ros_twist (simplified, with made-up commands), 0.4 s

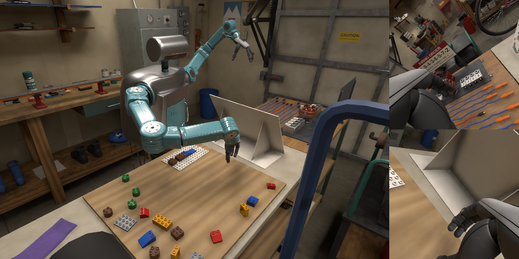R 517 -155 81, -1 0 -100, 6 100 0, 44, tips 15 17 124, 24 76 125, 6 76 125. L 347 478 407, 0 0 -100, -100 0 0, 96, tips 15 12 123, 21 -106 124, 4 -106 125. Base. Camera 760 -1003 657, -40 80 -45, 89 46 1

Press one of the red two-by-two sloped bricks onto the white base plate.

right_twist: {linear: {x: 0.122, y: -0.025, z: 0.017}, angular: {x: 0.00, y: 0.00, z: -0.72}}
right_gripper: {position: 0.044}
right_thumb: {thumb_x: 0.000, thumb_y: 0.000, thumb_z: 0.000}
right_index: {index_x: 0.000, index_y: 0.000, index_z: 0.000}
right_middle: {middle_x: 0.000, middle_y: 0.000, middle_z: 0.000}
left_twist: {linear: {x: 0.000, y: 0.000, z: 0.000}, angular: {x: 0.00, y: 0.00, z: 0.00}}
left_gripper: {position: 0.096}
left_thumb: {thumb_x: 0.000, thumb_y: 0.000, thumb_z: 0.000}
left_index: {index_x: 0.000, index_y: 0.000, index_z: 0.000}
left_middle: {middle_x: 0.000, middle_y: 0.000, middle_z: 0.000}
cmd_vel: {linear: {x: 0.000, y: 0.000}, angular: {z: 0.000}}
